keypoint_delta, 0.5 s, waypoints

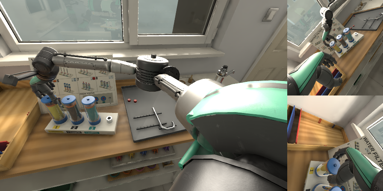R -393 367 394, 1 100 1, -90 1 43, 61, tips 15 8 124, 24 85 126, 6 85 125, -10 40 66, -22 40 58. L -439 280 130, 1 100 0, -16 0 -99, 50, tips 15 -14 124, 21 -79 125, 4 -79 125, -12 -80 122, -27 -82 109. Base. Head -45 37. Camera 541, 3 64 77, 100 -5 0

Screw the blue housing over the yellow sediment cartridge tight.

R499499501491501562507501438t500506500i499495500m500495500r500500501l501499501 L500500500499500495500500504t500500500i500500500m500499500l500499500 B500500500
